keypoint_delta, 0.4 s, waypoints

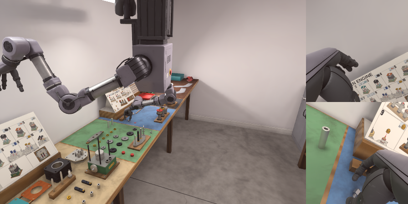R -236 761 1603, -6 100 -8, -79 0 62, 19, tips 15 23 124, 23 71 125, 5 43 74, -11 40 66, -27 38 60. L -669 248 849, 0 100 0, 97 0 -24, 96, tips 15 12 123, 26 -105 124, 5 -106 125, -16 -106 122, -40 -102 103. Base. Camera 1618, 0 35 94, 100 0 0

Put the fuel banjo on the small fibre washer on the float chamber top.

R499493500497500503504500497t499500500i500500500m500500499r500500500l500500499 L500500500 B500500500
